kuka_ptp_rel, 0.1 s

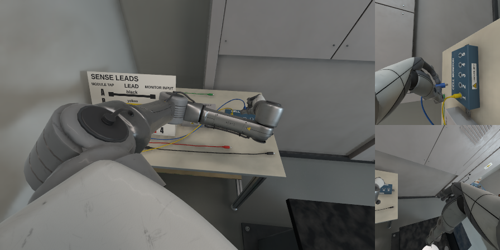R joints 94 62 -45 107 -100 103 -117, 544 -144 558, 0 0 -100, 100 0 0, 104, tips 9 -10 133, 25 112 135, 7 113 135, -11 113 131. L joints 45 35 -62 92 0 -97 47, 698 270 137, 3 69 -73, -100 -2 -6, 0, tips 18 -40 122, 22 -61 124, 7 -49 67, -11 -47 60. Torso joints 862. Base. Head 46 51. Camera 110 55 706, 44 46 -77, 72 -70 0

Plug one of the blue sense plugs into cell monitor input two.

L: PTP_REL {A1 0.36, A2 -0.69, A3 -2.12, A4 -3.04, A5 -1.18, A6 1.08, A7 -1.08}
L: GRIP(0.6)
L: SET_thumb({thumb_x 0.5, thumb_y -2.5, thumb_z -1.5})
L: SET_index({index_x 0.7, index_y 2.2, index_z -1.9})
